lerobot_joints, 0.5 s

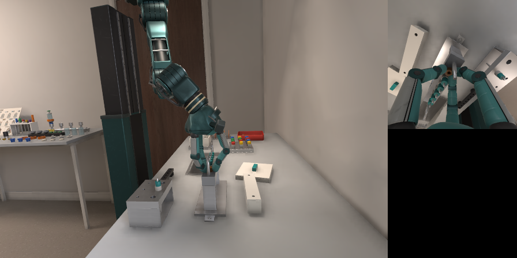R joints 64 27 69 37 -81 110, 348 -402 114, 0 0 -100, -100 -8 0, 10, tips 0 -22 153, 7 4 151, -8 4 151. Torso joints 826. Base. Camera 459 -938 317, -25 95 -18, 97 24 -7
{"j1.pos": 64.1, "j2.pos": 27.3, "j3.pos": 68.5, "j4.pos": 37.2, "j5.pos": -80.9, "j6.pos": 110.3, "grip.pos": 7, "thumb_x.pos": 0.0, "thumb_y.pos": -22.1, "thumb_z.pos": 152.6, "index_x.pos": 7.2, "index_y.pos": 4.2, "index_z.pos": 151.4, "middle_x.pos": -7.7, "middle_y.pos": 4.5, "middle_z.pos": 151.4, "t1.pos": 826.3, "forward.pos": 0.0, "left.pos": 0.0, "turn_left.pos": 0.0}

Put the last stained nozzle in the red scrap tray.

{"j1.pos": 64.0, "j2.pos": 28.8, "j3.pos": 82.3, "j4.pos": 36.6, "j5.pos": -93.1, "j6.pos": 119.6, "grip.pos": 0, "thumb_x.pos": 0.0, "thumb_y.pos": -12.3, "thumb_z.pos": 148.3, "index_x.pos": -1.4, "index_y.pos": -0.6, "index_z.pos": 146.4, "middle_x.pos": 1.8, "middle_y.pos": -1.1, "middle_z.pos": 145.6, "t1.pos": 826.4, "forward.pos": -0.1, "left.pos": 0.0, "turn_left.pos": 0.0}
